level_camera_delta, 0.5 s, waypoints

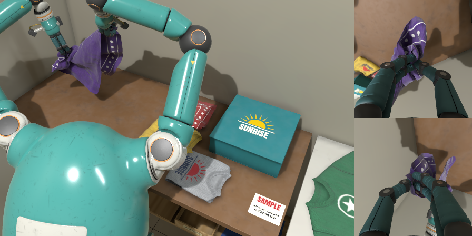R -227 528 1042, -3 74 67, -49 57 -66, 0, tips 0 -5 147, 12 7 148, -12 5 147. L -437 657 1105, 23 97 7, -36 2 93, 0, tips 0 10 146, 12 -3 147, -12 -3 147. Base. Camera 897, 0 68 74, 100 0 0

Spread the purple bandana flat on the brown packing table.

R491520482500500500501t500518490i500483492m500488494 L490520482t500484493i500512494m500512495 B500500500
